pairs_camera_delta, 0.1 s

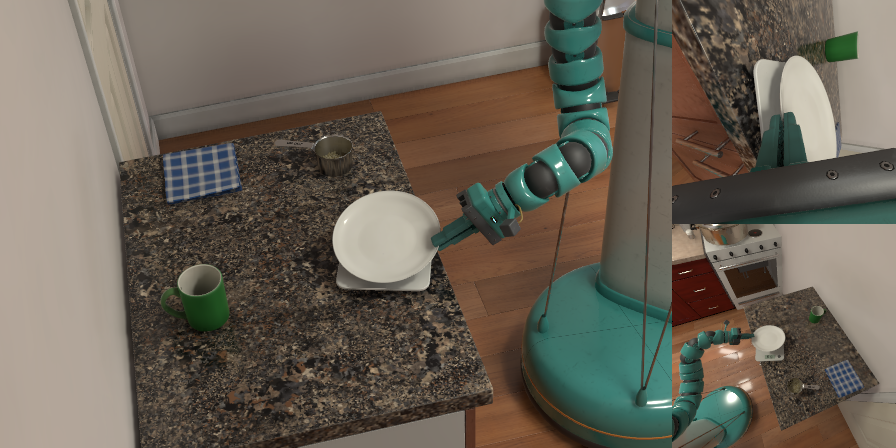R 188 32 1896, -81 52 29, -57 -55 -61, 3. Camera 2251, -9 -73 -67

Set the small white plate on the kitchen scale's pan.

position x=+2 y=+12 z=+12 rotation rx=+0.3 ry=-0.1 rz=+0.5 grip=-3
